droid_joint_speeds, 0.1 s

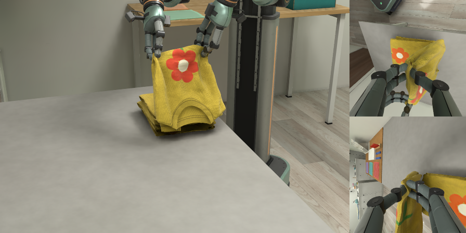R joints 63 -18 42 6 -61 144, 805 35 1015, 62 39 -68, -41 -59 -70, 0, tips 0 -9 145, 12 5 146, -12 6 146. L joints 69 -2 43 23 -106 -123, 702 129 1015, 6 -40 -92, 67 69 -25, 2, tips 0 11 146, 12 -7 147, -12 -8 146. Torso joints 682. Base. Camera 1941 689 1379, -82 -43 -39, -46 89 -1

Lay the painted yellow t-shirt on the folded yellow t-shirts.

[-0.18, 0.01, 0.24, -0.01, -0.07, -0.05, 1.00, 0.000, 0.000, 0.000, 0.000, 0.000, 0.000, 0.000, 0.000, 0.000, -0.17, -0.07, 0.24, -0.03, -0.04, 0.07, 1.00, 0.000, 0.000, 0.000, 0.000, 0.000, 0.000, 0.000, 0.000, 0.000, 0.001, 0.000, 0.000, 0.00]
